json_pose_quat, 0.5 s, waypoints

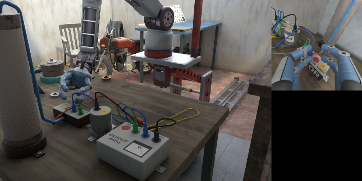R 953 74 82, 80 55 -23, 59 -73 34, 24, tips 18 -20 146, 18 20 147, -18 20 147, -18 -20 146. Camera 1405 702 395, -73 -57 -38, -61 80 -1
{"arm": {"position": [0.953, 0.074, 0.082], "rotation": [0.074, -0.695, -0.361, -0.617], "gripper": 0.024, "thumb": [0.018, -0.020, 0.146], "index": [0.018, 0.020, 0.147], "middle": [-0.018, 0.020, 0.147], "ring": [-0.018, -0.020, 0.146]}}

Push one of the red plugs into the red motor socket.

{"arm": {"position": [0.934, 0.068, 0.092], "rotation": [0.000, -0.593, -0.617, -0.518], "gripper": 0.025, "thumb": [0.018, -0.021, 0.146], "index": [0.018, 0.021, 0.147], "middle": [-0.018, 0.021, 0.147], "ring": [-0.018, -0.021, 0.146]}}
